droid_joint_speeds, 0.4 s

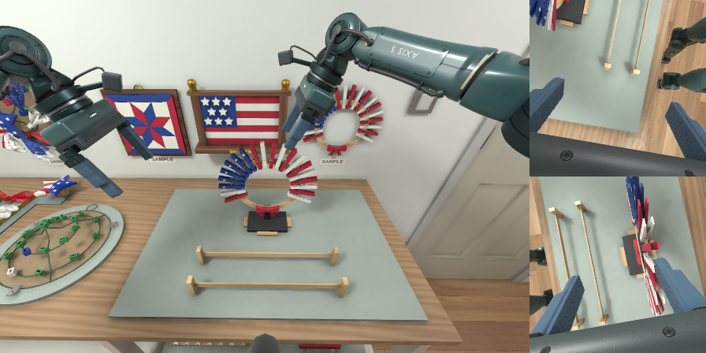R joints 106 21 -94 61 -58 82 -49, 574 -55 1215, 1 44 -90, 100 -1 1, 77. L joints 109 62 -93 95 -59 88 -55, 456 255 1199, -1 -42 -91, -100 2 0, 110. Torso joints 492. Base. Camera 117 0 1435, 80 0 -60, 0 -100 0

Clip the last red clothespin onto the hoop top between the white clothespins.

[0.09, 0.79, 0.04, 0.91, -0.03, 0.00, 0.14, 0.00, 0.00, 0.00, 0.00, 0.00, 0.00, 0.00, 0.00, 0.00, 0.000, 0.000, 0.000, 0.000]
